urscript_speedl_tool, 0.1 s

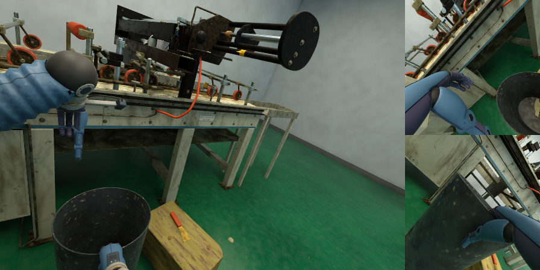R -145 717 421, -14 93 33, -43 -36 83, 2, tips 15 29 145, 22 45 141, 5 47 142, -10 50 137. L -287 306 477, 0 100 0, 59 0 -81, 116, tips 15 27 139, 23 -111 142, 6 -111 142, -11 -112 137. Head -39 2. Camera 1091, 10 36 93, 96 -26 0

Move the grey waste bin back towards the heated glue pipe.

speedl(in_tool([0.016, -0.045, 0.047, 0.00, 0.00, 0.00]), a=5) # right
rq_move(255) # right
set_thumb([0.000, 0.000, 0.000]) # right
set_index([0.000, 0.000, 0.000]) # right
set_middle([0.000, 0.000, 0.000]) # right
set_ring([0.000, 0.000, 0.000]) # right
speedl(in_tool([0.000, 0.000, 0.000, 0.00, 0.00, 0.00]), a=5) # left
rq_move(0) # left
set_thumb([0.000, 0.000, 0.000]) # left
set_index([0.000, 0.000, 0.000]) # left
set_middle([0.000, 0.000, 0.000]) # left
set_ring([0.000, 0.000, 0.000]) # left
set_head([0.00, 0.00])
